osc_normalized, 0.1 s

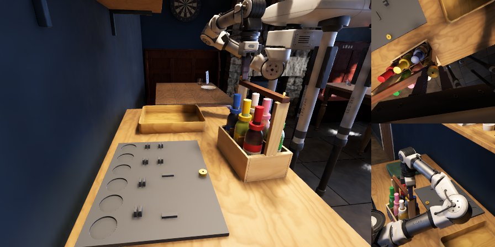R 493 204 311, 0 0 -100, -25 -97 0, 27. Base. Camera 843 896 427, -16 -90 -40, -99 17 2

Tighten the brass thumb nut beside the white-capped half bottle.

[0.000, 0.000, 0.000, 0.000, 0.001, -0.032, 1.00, 0.000, 0.000, 0.000]
